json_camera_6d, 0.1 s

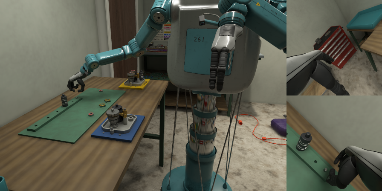R -403 -19 1202, -5 92 38, -97 -13 19, 9, tips 18 29 106, 18 64 108, 6 44 74. L 198 -46 531, 2 93 37, 40 -34 85, 96, tips 15 12 123, 21 -106 124, 4 -106 125. Base. Camera 471, -2 -93 -37
{"right": {"position": [-0.403, -0.019, 1.202], "rotation": [-0.224, 0.361, -0.905, -0.973, -0.129, 0.190], "gripper": 0.009, "thumb": [0.018, 0.029, 0.106], "index": [0.018, 0.064, 0.108], "middle": [0.006, 0.044, 0.074]}, "left": {"position": [0.198, -0.046, 0.531], "rotation": [-0.915, -0.132, 0.382, 0.404, -0.342, 0.849], "gripper": 0.096, "thumb": [0.015, 0.012, 0.123], "index": [0.021, -0.106, 0.124], "middle": [0.004, -0.106, 0.125]}, "base": [0.000, 0.000, 0.000]}

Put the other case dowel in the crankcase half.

{"right": {"position": [-0.405, 0.000, 1.204], "rotation": [-0.233, 0.360, -0.903, -0.971, -0.132, 0.197], "gripper": 0.009, "thumb": [0.018, 0.030, 0.106], "index": [0.018, 0.064, 0.107], "middle": [0.006, 0.044, 0.074]}, "left": {"position": [0.198, -0.046, 0.531], "rotation": [-0.914, -0.132, 0.382, 0.404, -0.342, 0.848], "gripper": 0.096, "thumb": [0.015, 0.012, 0.123], "index": [0.021, -0.106, 0.124], "middle": [0.004, -0.106, 0.125]}, "base": [0.000, 0.000, 0.000]}
